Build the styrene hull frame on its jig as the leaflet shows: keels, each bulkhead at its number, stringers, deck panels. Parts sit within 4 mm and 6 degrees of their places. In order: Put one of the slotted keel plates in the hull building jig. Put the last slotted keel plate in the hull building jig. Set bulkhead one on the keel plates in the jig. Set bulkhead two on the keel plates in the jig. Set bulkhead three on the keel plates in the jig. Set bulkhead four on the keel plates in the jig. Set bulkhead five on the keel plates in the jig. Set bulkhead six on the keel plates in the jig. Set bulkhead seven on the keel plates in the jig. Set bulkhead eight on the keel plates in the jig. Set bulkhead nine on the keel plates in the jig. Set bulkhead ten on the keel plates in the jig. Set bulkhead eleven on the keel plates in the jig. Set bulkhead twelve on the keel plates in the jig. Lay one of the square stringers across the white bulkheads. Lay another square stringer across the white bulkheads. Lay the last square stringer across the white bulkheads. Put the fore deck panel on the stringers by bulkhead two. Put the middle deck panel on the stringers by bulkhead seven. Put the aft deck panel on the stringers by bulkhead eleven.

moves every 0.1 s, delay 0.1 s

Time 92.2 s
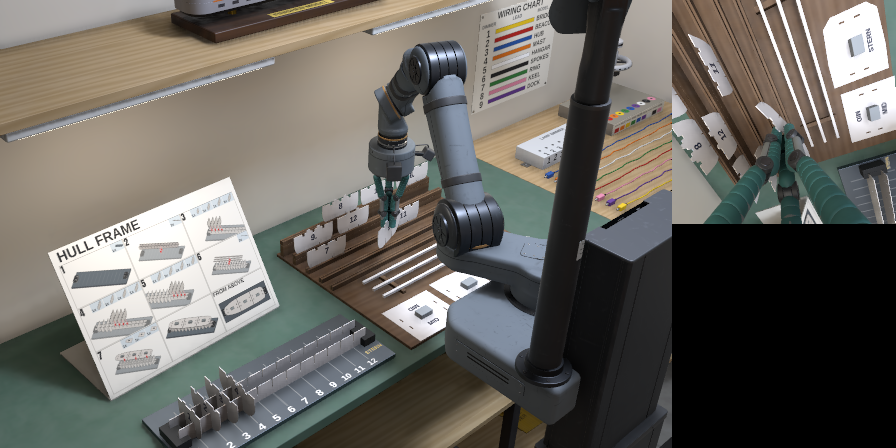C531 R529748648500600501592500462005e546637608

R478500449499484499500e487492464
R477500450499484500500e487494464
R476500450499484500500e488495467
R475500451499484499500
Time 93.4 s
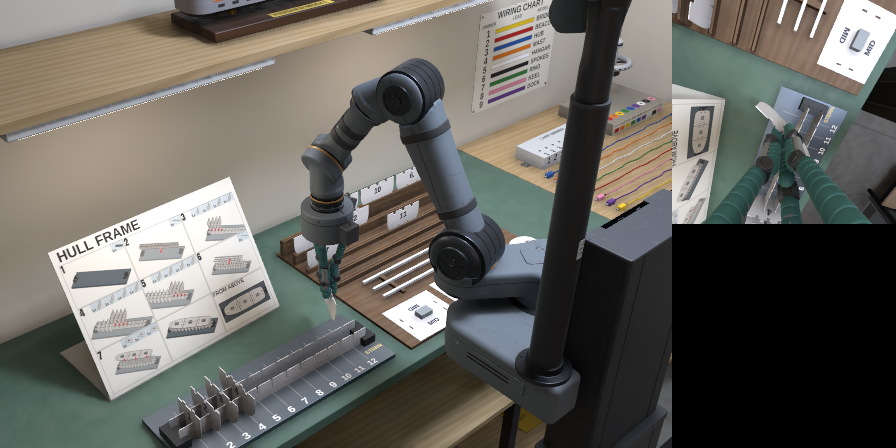C531 R494749585502600501595498532005e530632567

R467500454500484500500
R467500455500484501500
R467500455499484501500
R468500455499484500500e483511475
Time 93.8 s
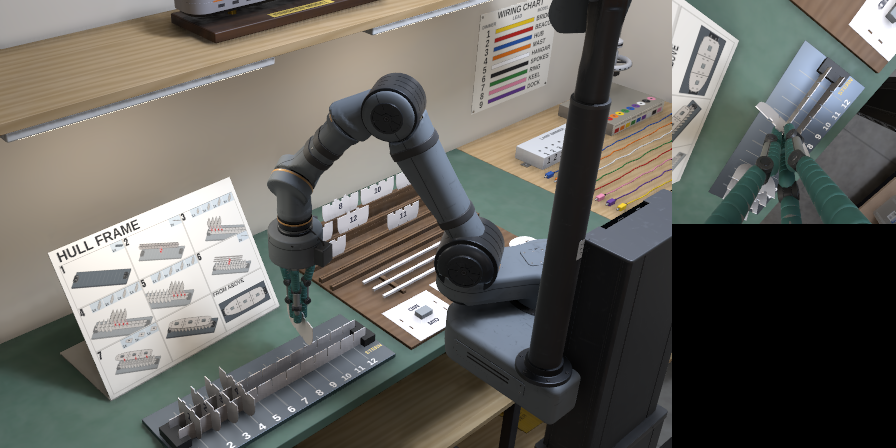C531 R480749565502600501584498555005e523635556

R469500458499487500500e483512476
R471501461500491501500
R475502467500494501500
R480503473499496501500
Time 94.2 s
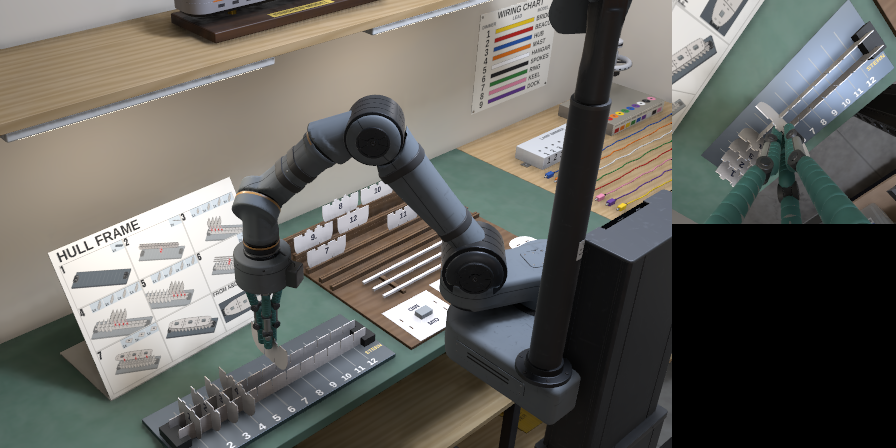C531 R468750550502600502576497565005e515641546

R485505479
R490507486
R494506492
R497503497
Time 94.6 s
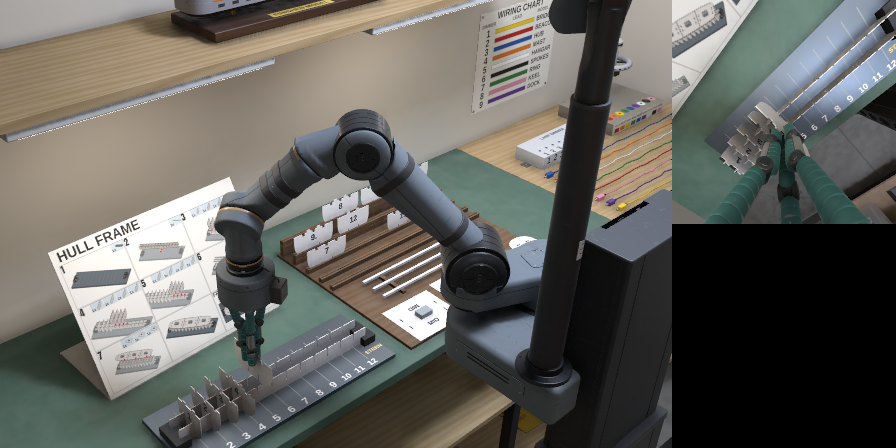C531 R464752544501600501575498566005e512644543

hold
hold
hold
hold
hold
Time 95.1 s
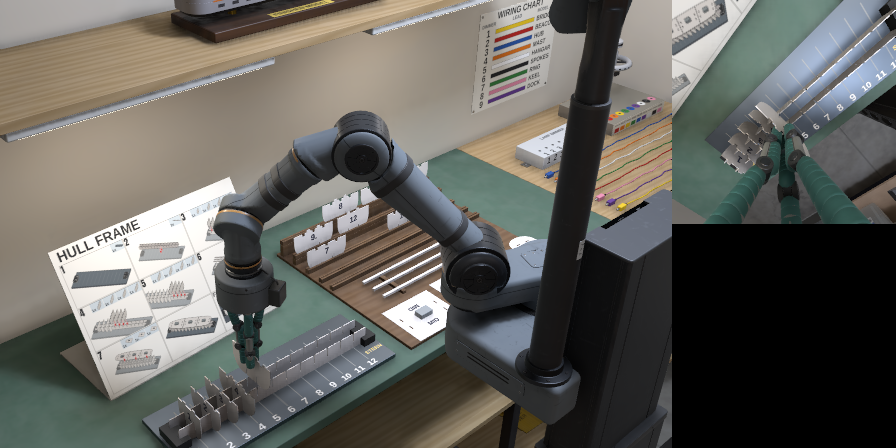C531 R464752544501600501575499566005e512644543

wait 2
R500501500
R499502499501500499500
R499504499
R500506500
R500508500
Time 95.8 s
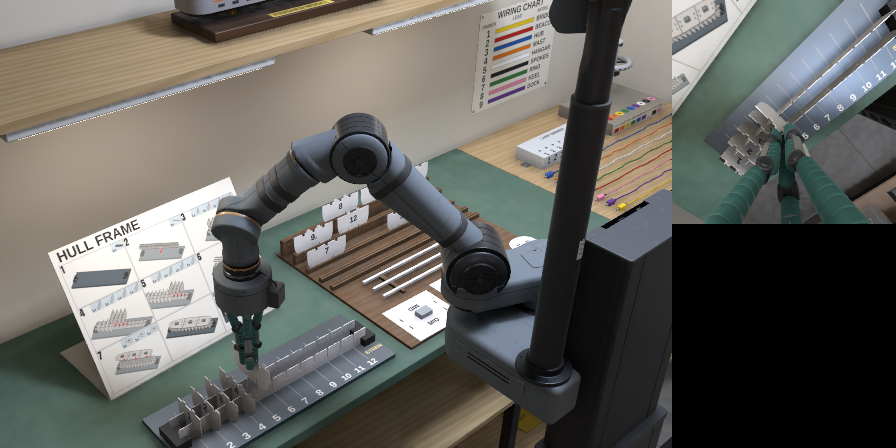C531 R464753544502600502575497566005e510645543

R500509500
R500509500
R500510500
R500511500
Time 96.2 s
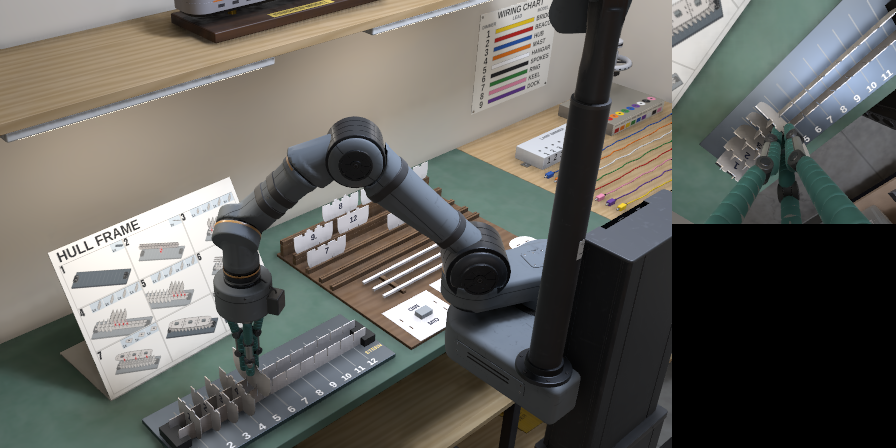C531 R464758544502600502575497566005e509647542

R500510500
R500509500
R500509500
R500507500
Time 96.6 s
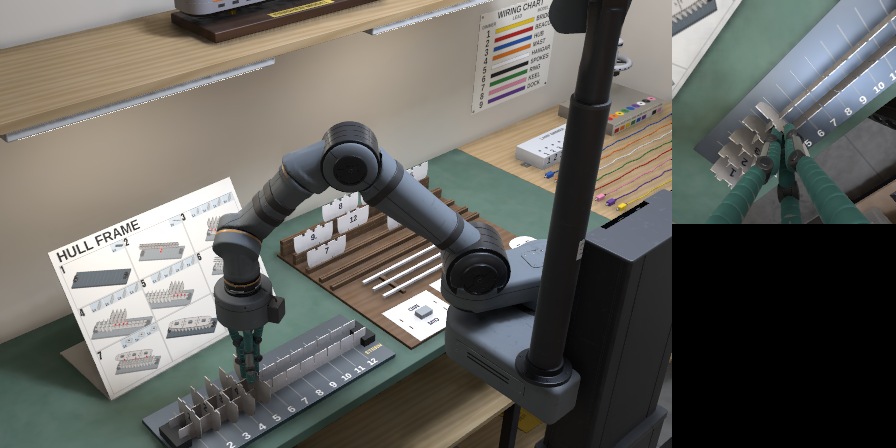C531 R464762544502600502575497566005e507649542

R500505500
hold
hold
R500501500500500500512
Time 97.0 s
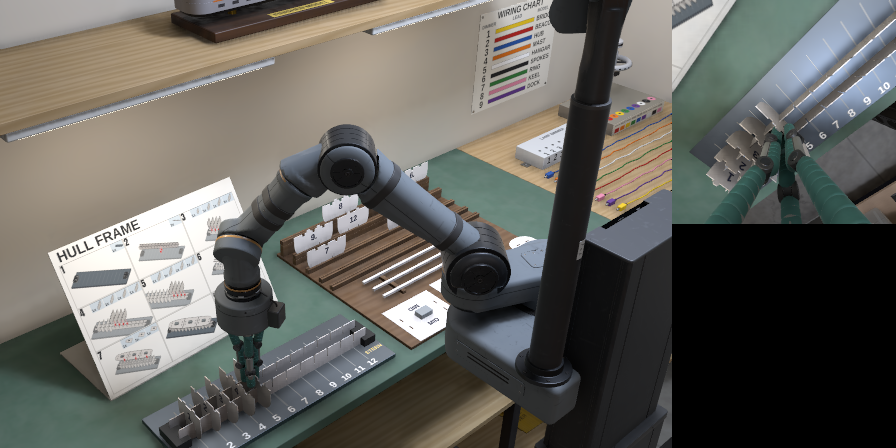C531 R464763544502600502575497566005e506649542

hold
hold
hold
R500498501
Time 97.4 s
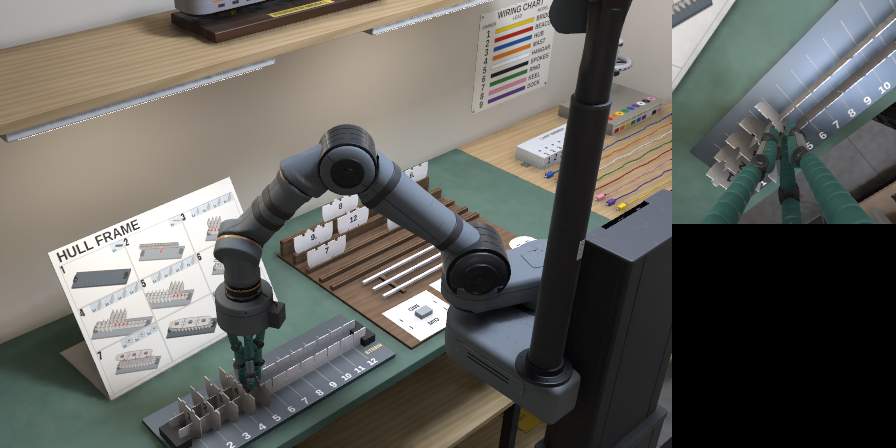C531 R464764544502600502575497566018e506650542

R500490500
R500483500
R501479501
R503480505
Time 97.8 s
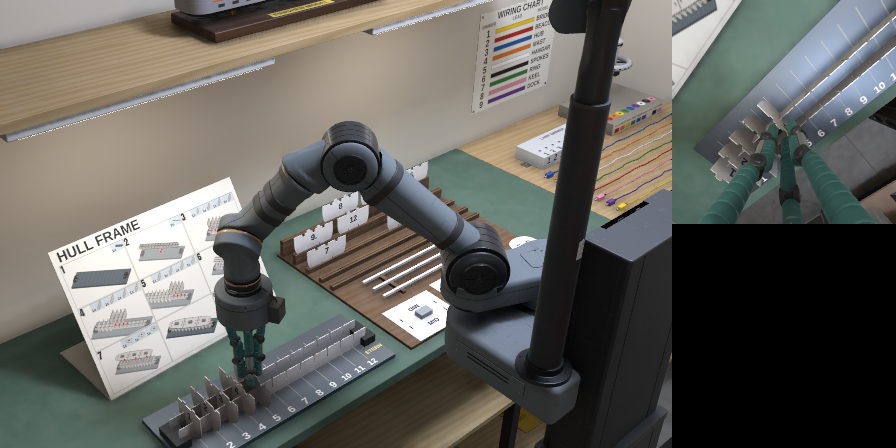C531 R464757544502600502575498566018e509646543

R511486515500501500500
R520492527500503500500
R527496537500507499500e517487518
R530497542499511499500e518488521
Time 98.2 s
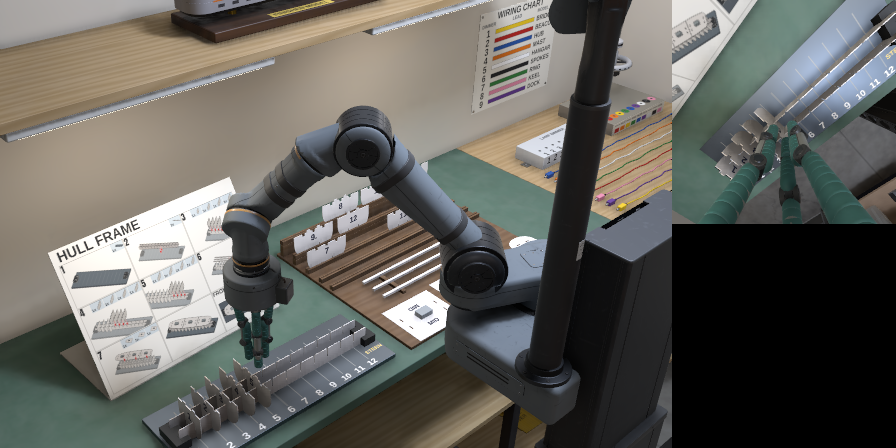C531 R470753552501600502578498563018e515641549

R532497543500514500500
R532498544500516500500
R532498544500516499500
R531498545500516499500
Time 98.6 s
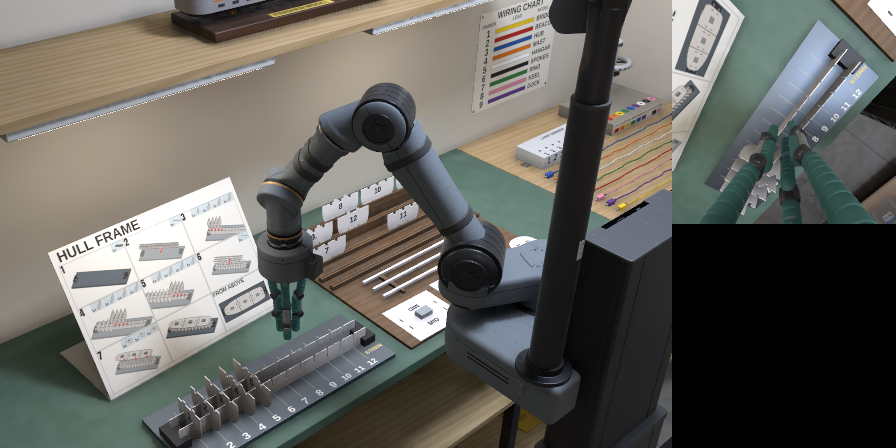C531 R484752571501600500589499545018e524636559

R531498544501517500500
R531497544501517500500
R530497545500517499500
R528498547500517499500
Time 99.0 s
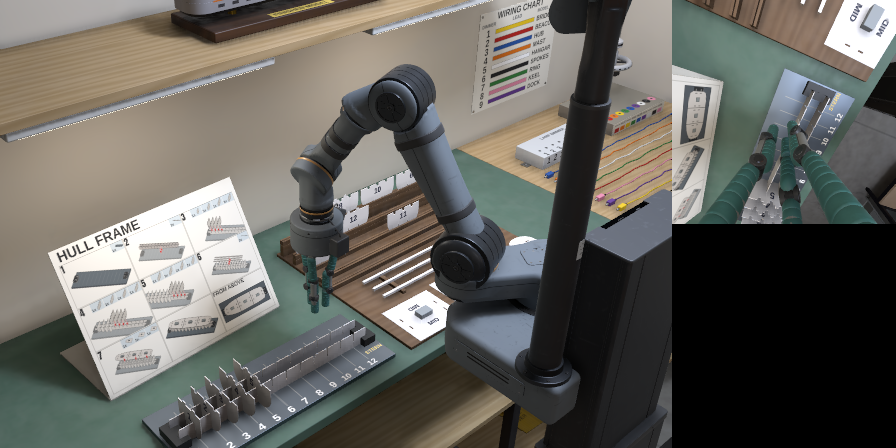C531 R497751590501600500598499521018e531633571

R526498548501516499500
R523497549501516500500
R520497550500517500500e508504528
R518498551500517500500
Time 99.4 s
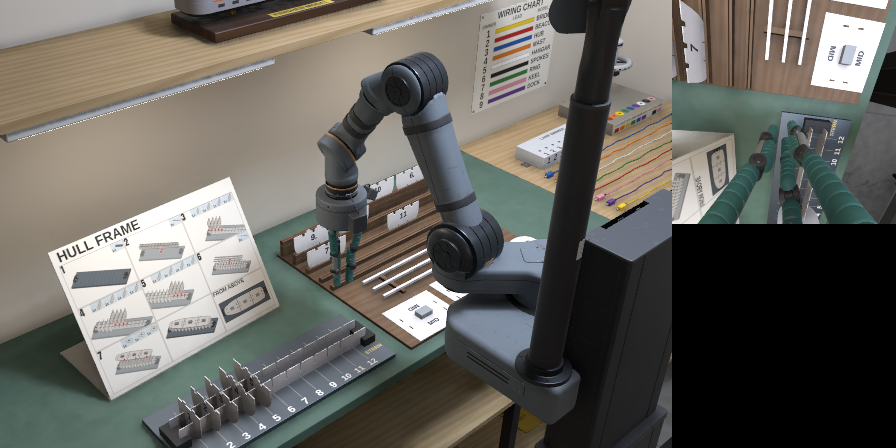C531 R508750612501600499600499496018e536633584

R514498551501516500500
R512498553501516500500
R509497553501517500500
R506497554501517500500
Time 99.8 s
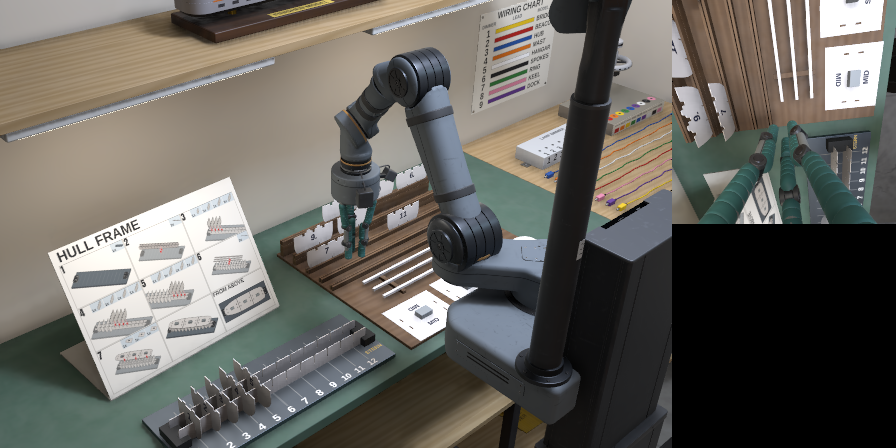C531 R514748637501600499595499468018e538637598

R502497554500517500500
R500498554500516500500
R498498554501516501500
R496498554501517501500
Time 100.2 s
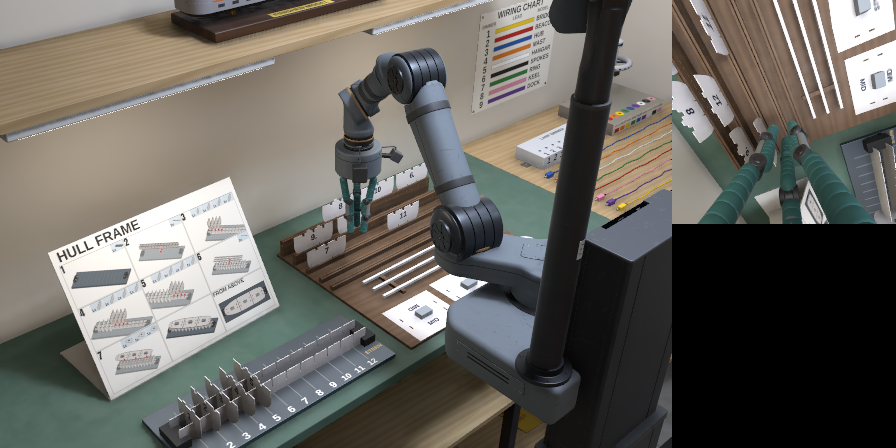C531 R514747661501600499584499445018e538644615

R494497554501517501500
R493497553501515501500
R494498550502512501500
R495499545502508501500
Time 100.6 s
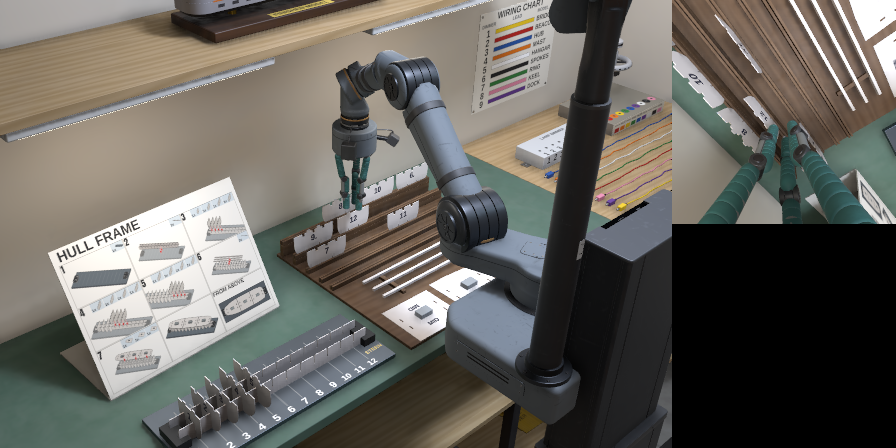C531 R512747680501600499571498429018e537657633

R495500537501504501500
R495502530501502501500
R496505522
R497506514
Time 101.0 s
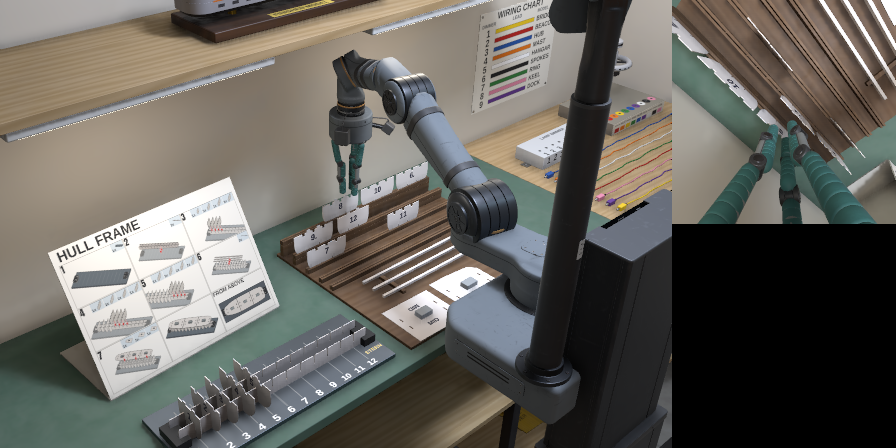C531 R510748696501600499566499425018e538671644

R498503507
R499501503
hold
hold
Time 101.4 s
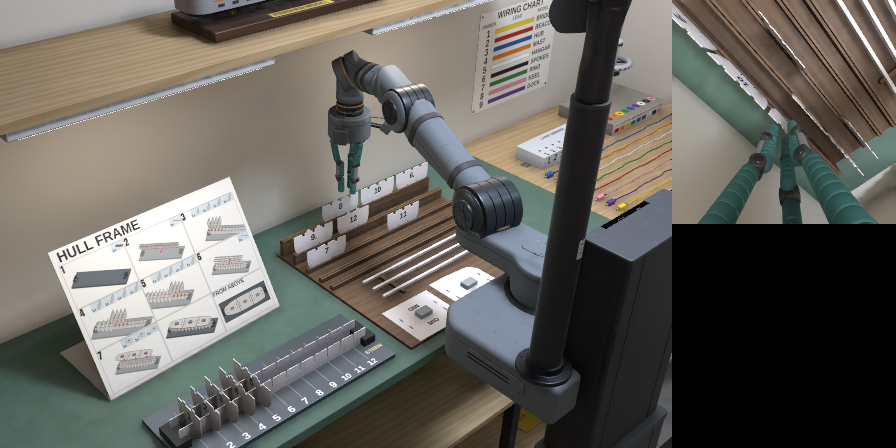C531 R510749698500600500566500425018e538673646

B500499500
B500492500
B500480500
B500466500
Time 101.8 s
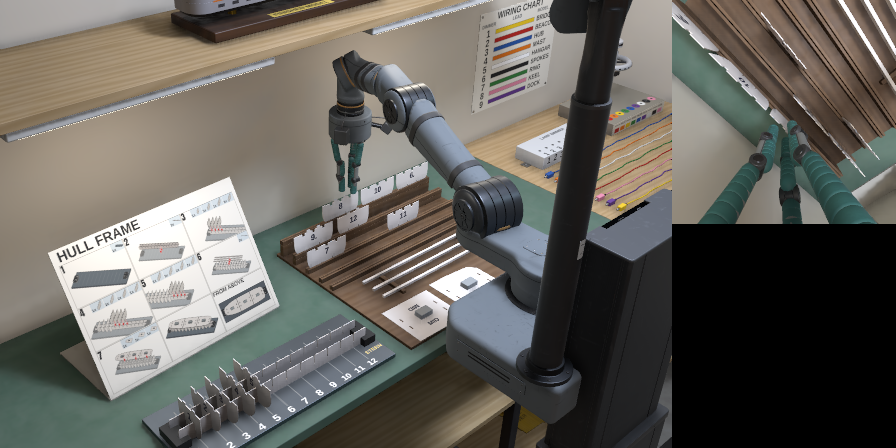C531 R512749700500600500566500425018e541673648

B500455500
B500446499
B500440499
B500438500
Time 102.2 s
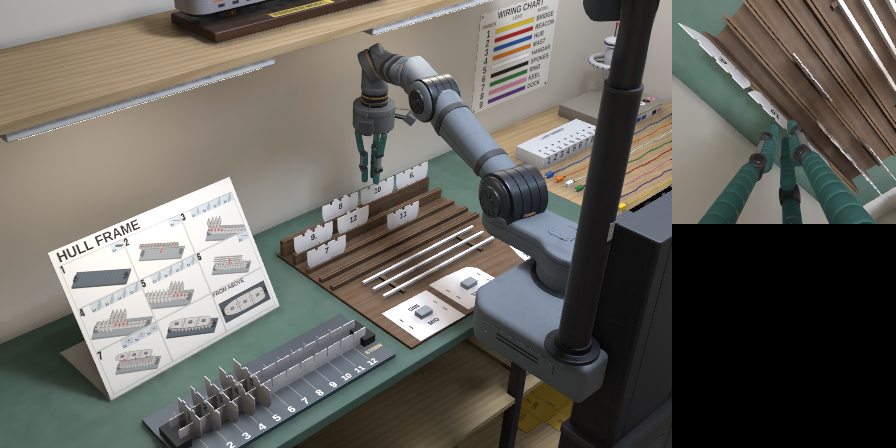C531 R532749717500600500566500425018e558673663

B500440500
B500446500
B500455499
B500466499
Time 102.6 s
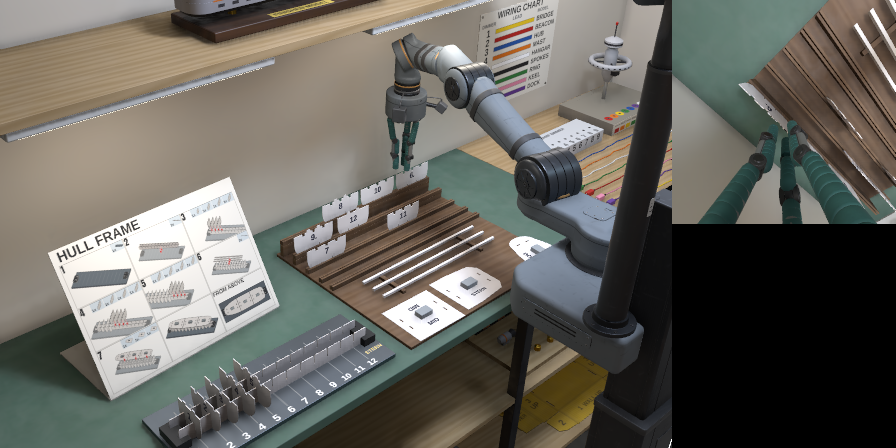C531 R548749731500600500566500425018e576673679

B500479500
B500492500
hold
hold
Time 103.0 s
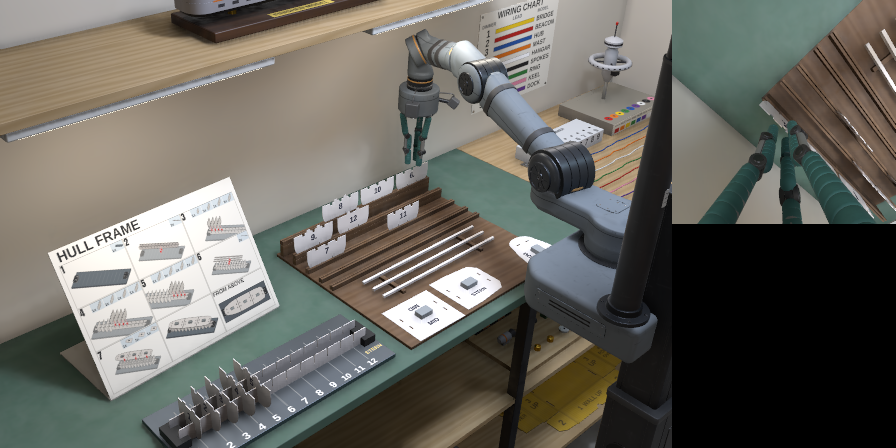C531 R552749735500600500566500424018e580673683

hold
hold
hold
hold
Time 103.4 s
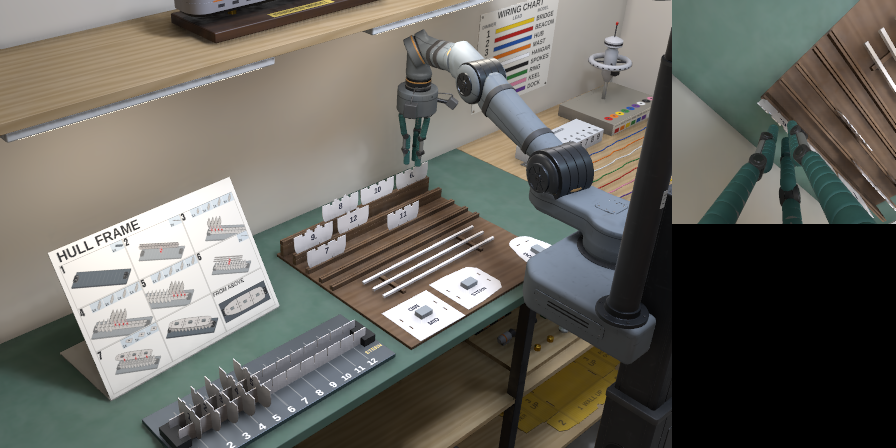C531 R552749735500600500566500424018e580673683

hold
hold
hold
hold
hold
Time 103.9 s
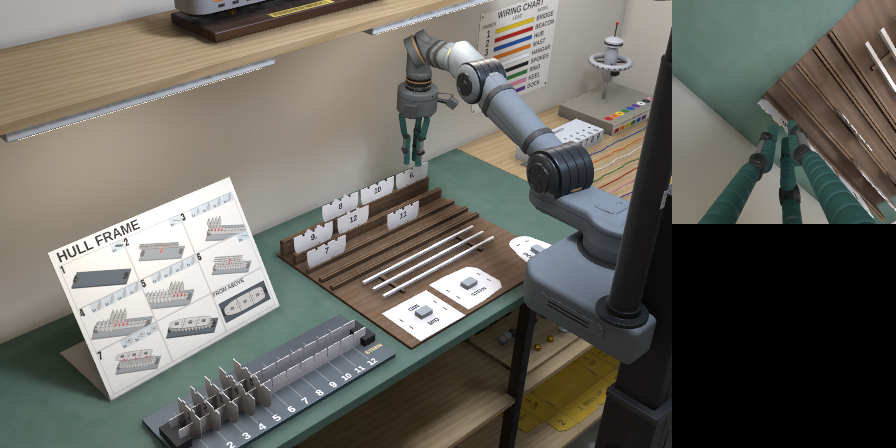C531 R552749735500600500566500424018e580673683

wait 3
R500505502500500500507
R499511503
R499515503
R499516501
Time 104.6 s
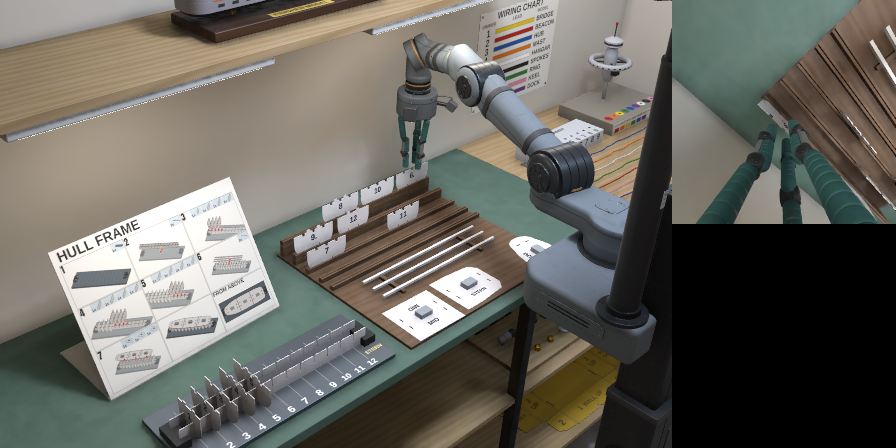C531 R552753736500600500566500425025e580676684

R500513500
R500509500
hold
R500502500
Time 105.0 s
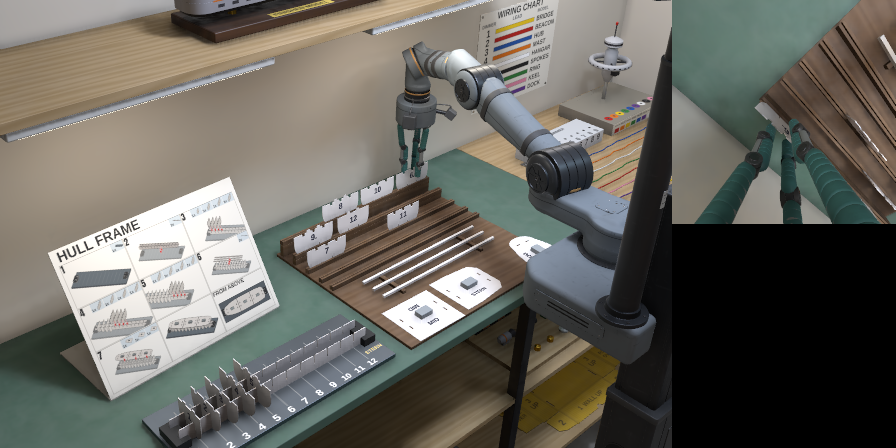C531 R552757736500600500566500424025e579677684

hold
hold
R500500500500500500475
hold
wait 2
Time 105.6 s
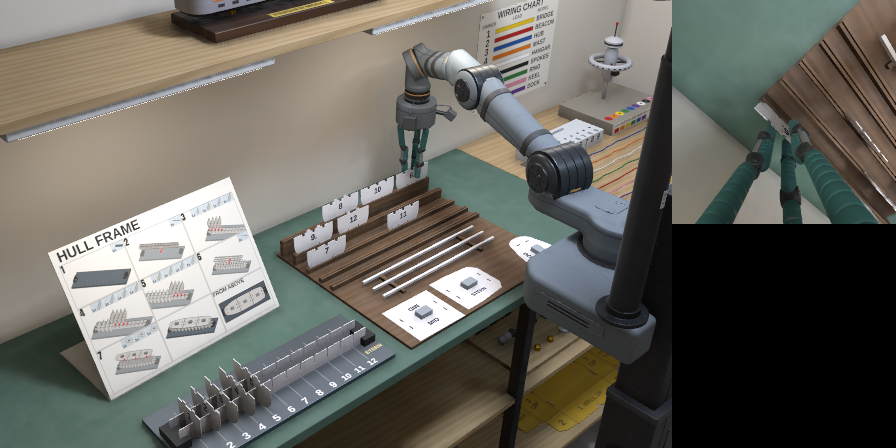C531 R552757736500600500566500424013e579677684

hold
hold
hold
hold
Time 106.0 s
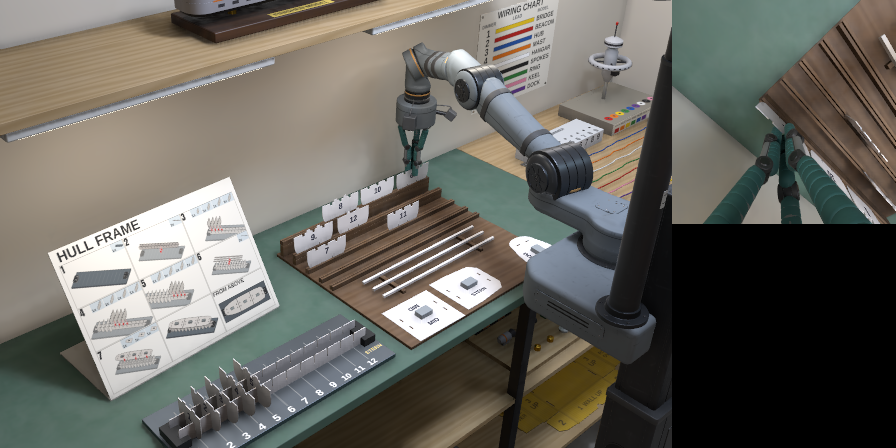C531 R552757736500600500566500424006e579677684

R500498501
R500491501
R500484500
R503482496
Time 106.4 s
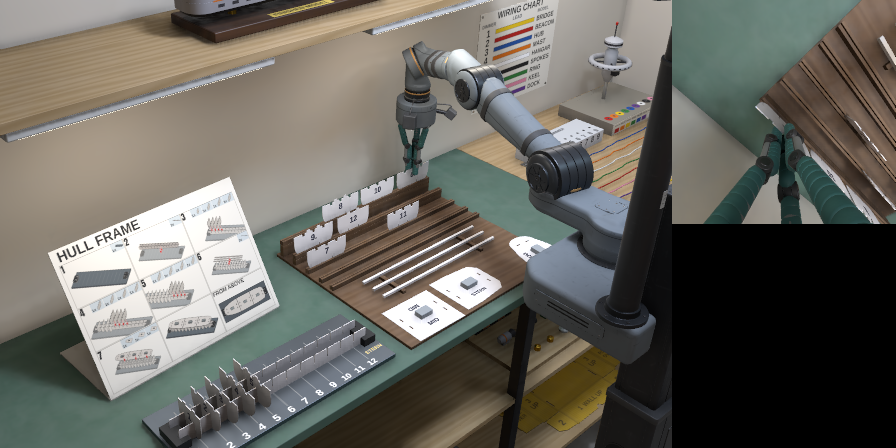C531 R552754736500600500566500425005e580676684

R507484491
R514490481
R519495470500499499500
R513497458500496499500e500461463
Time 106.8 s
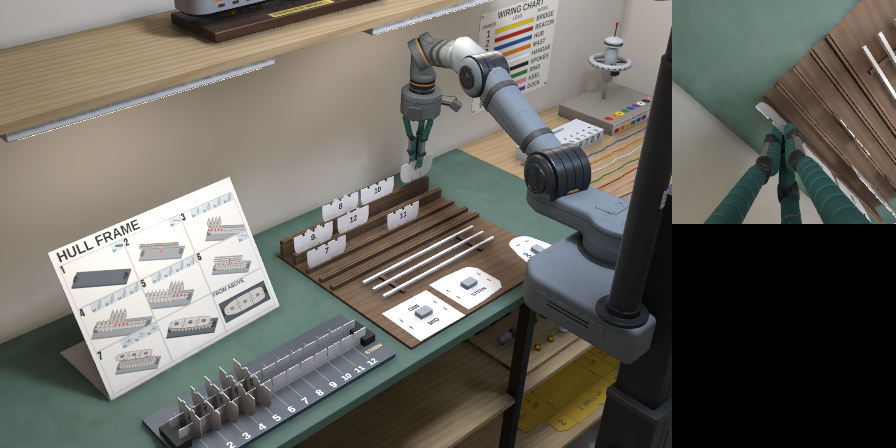C531 R556749730499600500566501425005e582661675

R501498450500493499500e493469460
R489500447499489498500
R482501448499486498500
R480501449499484499500
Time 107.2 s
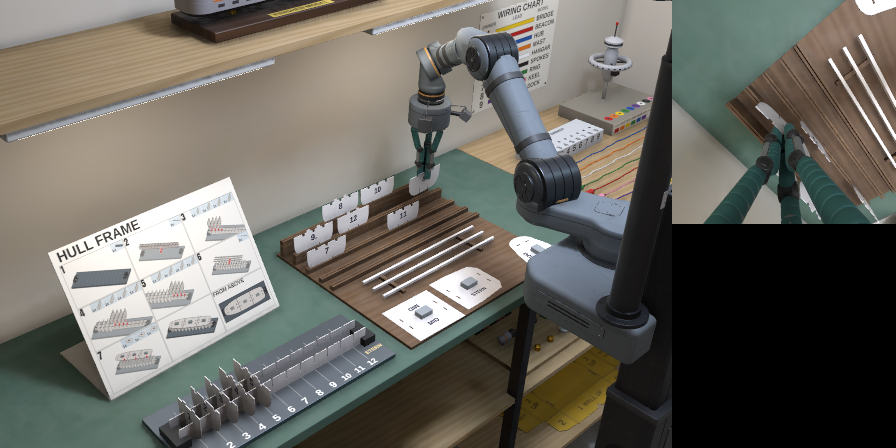C531 R554748706500600501577501436005e579649658

R480500449499484499500
R480500449499484499500
R479500449499484499500
R479501449499484500500
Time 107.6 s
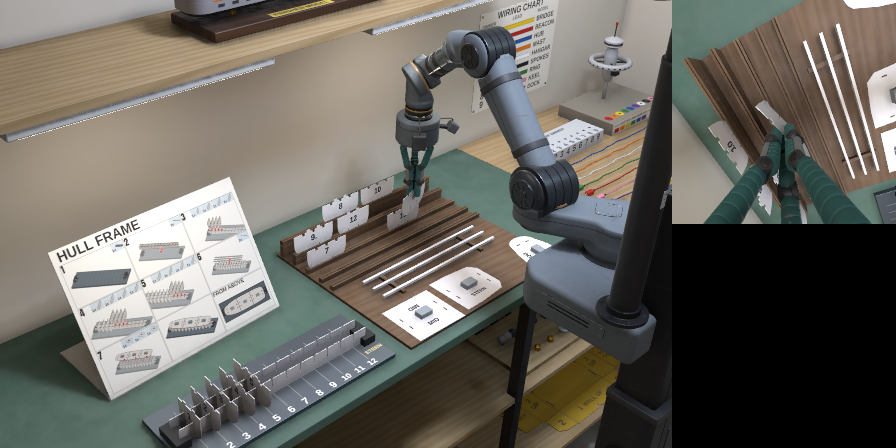C531 R545748684500600501590500456005e574642643

R479500449499484500500
R479500450499484500500
R479500450499484499500
R479500450499484499500
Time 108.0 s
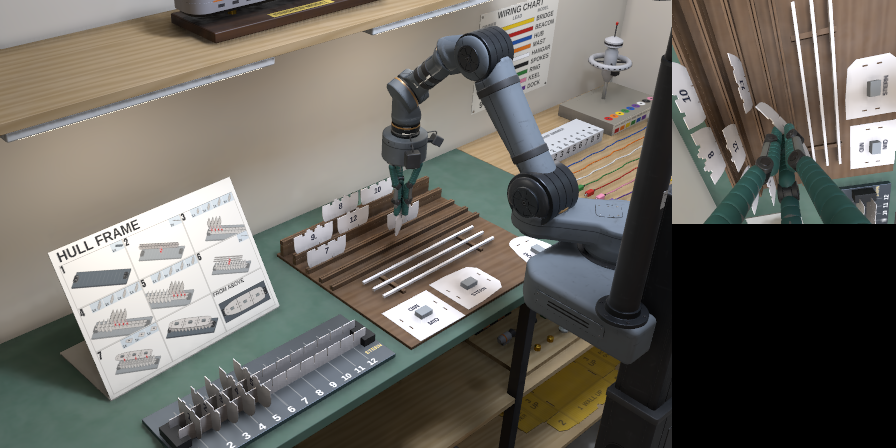C531 R538748665500600500597500477005e570638629

R479500449500484500500e489497466
R479500450500484500500e490498466
R479500449500484500500e490499469
R478501451499485500500e490500471
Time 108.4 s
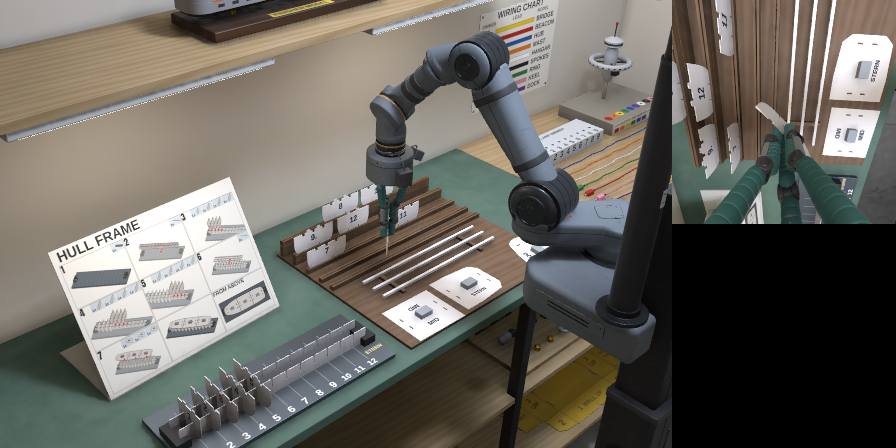C531 R527748640501600501600499504005e565637614

R478501451499485500500
R477500450499484500500
R477500450500484500500
R476500451500484500500
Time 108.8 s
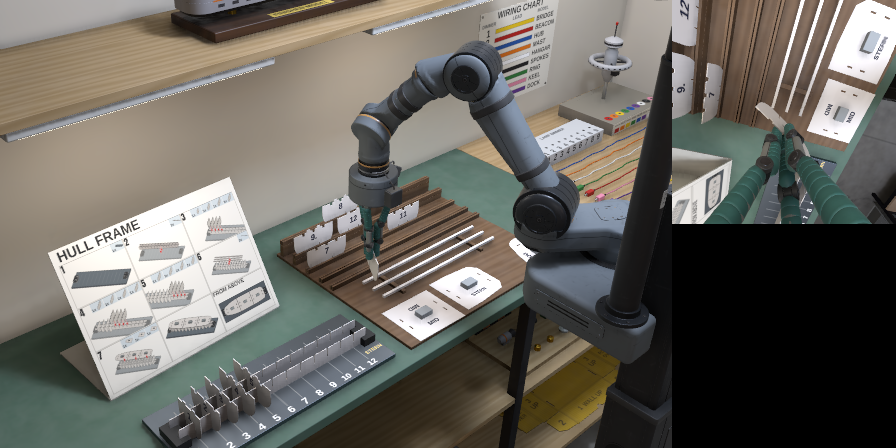C531 R518749619501600501596498527005e561638602

R476500452500484500500
R476500451499484500500
R475500451499484500500
R475500452499485501500
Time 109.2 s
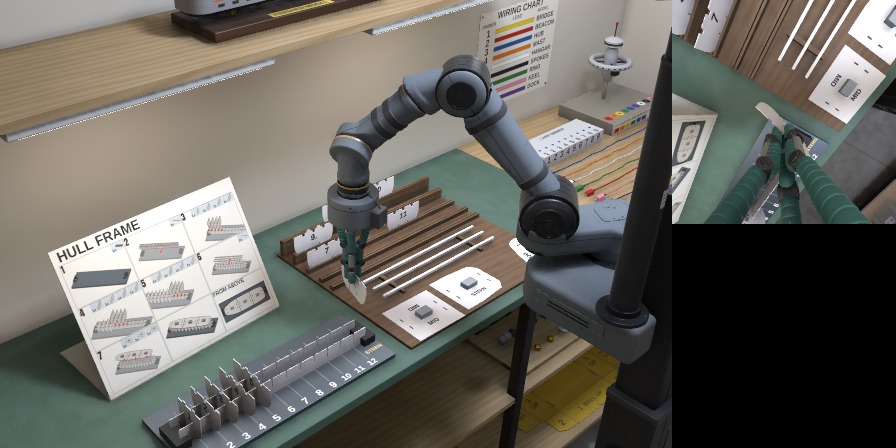C531 R508749600502600501588498547005e554642590

R475500453500486501500
R477500455500488501500
R480501460499492500500
R483502467499495500500
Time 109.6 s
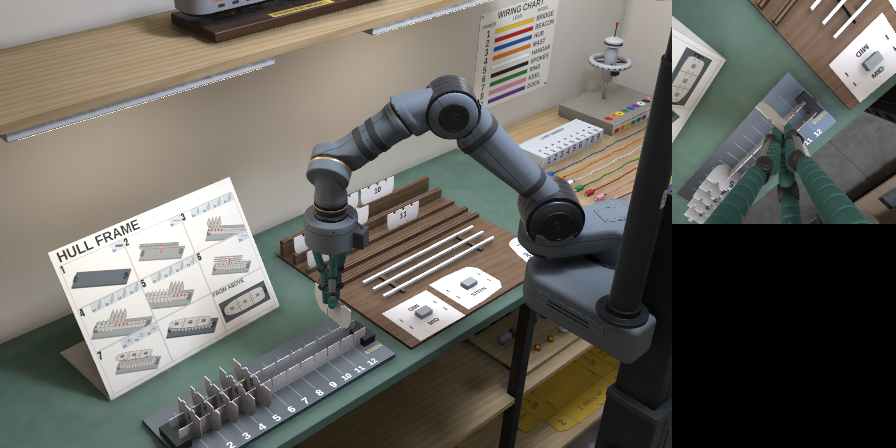C531 R497749578502600502577497564005e548647580

R485504474
R490506481
R493507488
R496505494
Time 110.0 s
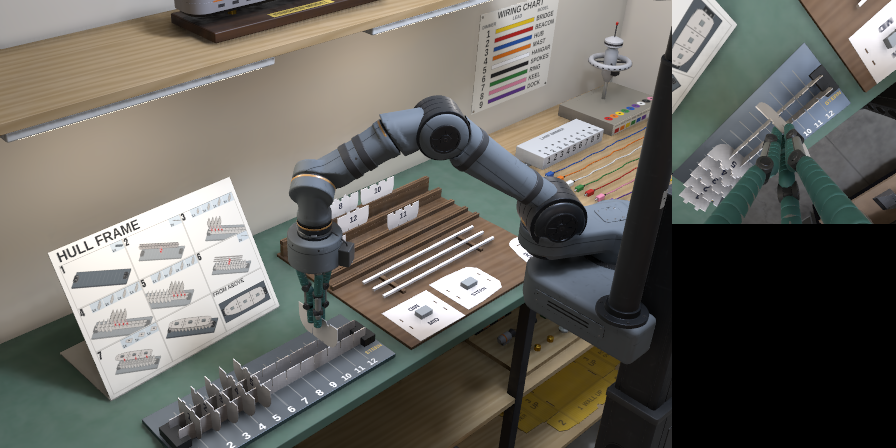C531 R493751570502600502575497566005e545653575

hold
hold
hold
B500504500
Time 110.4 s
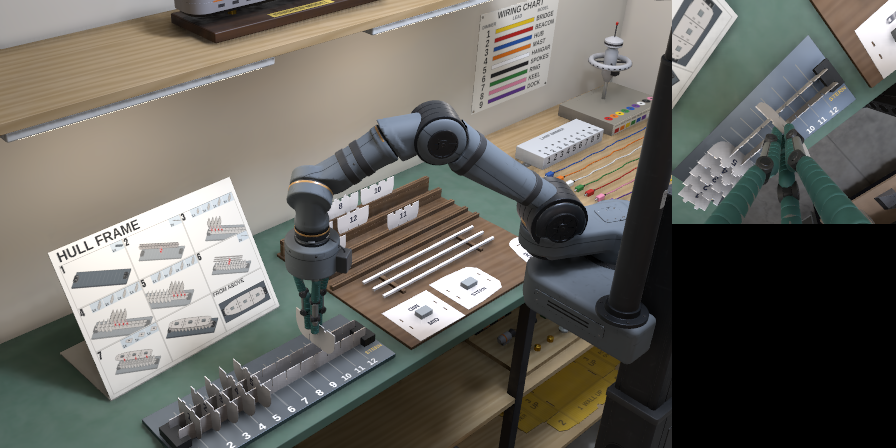C531 R492752569502600501575498566005e545653575

B500515500
B500531500
B500544500
B500551500
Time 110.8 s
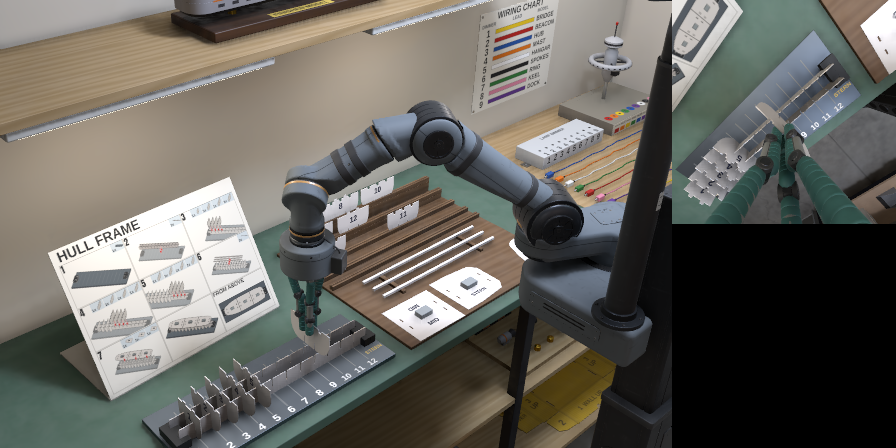C531 R484751562501600501576499565005e536653567

B500549500
B500541500
B500526500
B500510500
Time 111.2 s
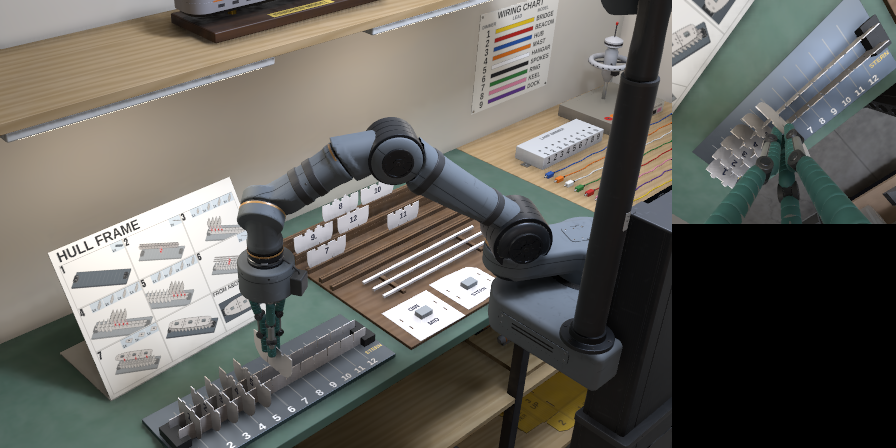C531 R469752549502600502575497566005e522653555

hold
hold
hold
hold
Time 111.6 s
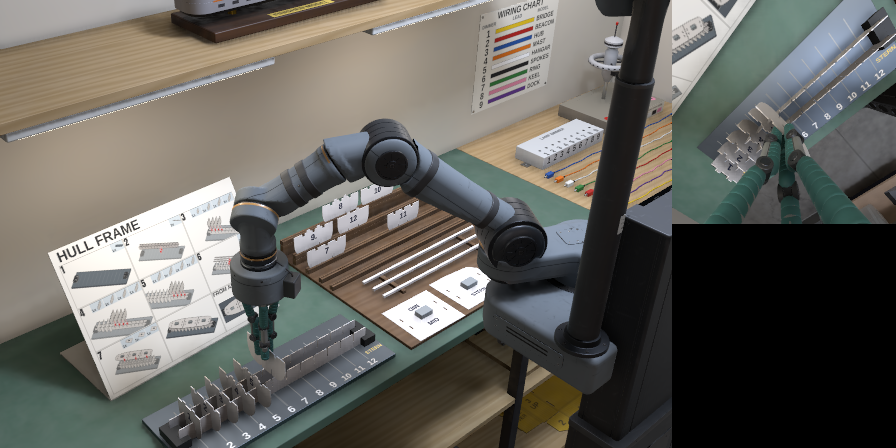C531 R470751550501600501576498565005e522653556

hold
hold
hold
hold
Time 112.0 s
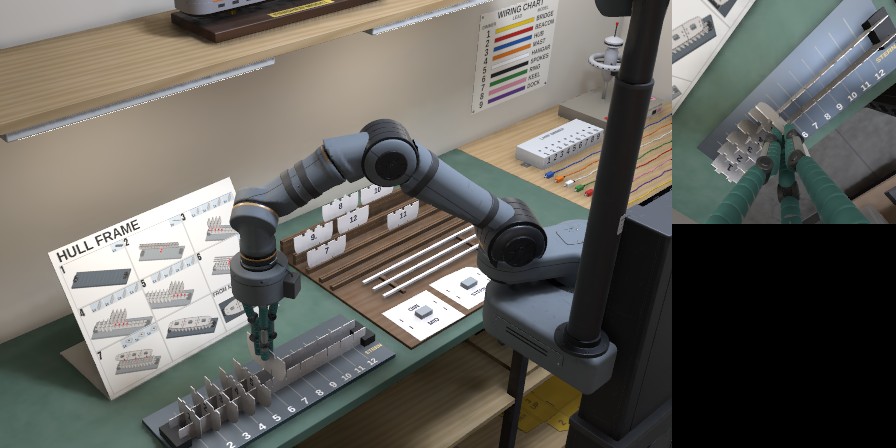C531 R470752549502600501575498566005e522653555

hold
hold
hold
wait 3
R500502501
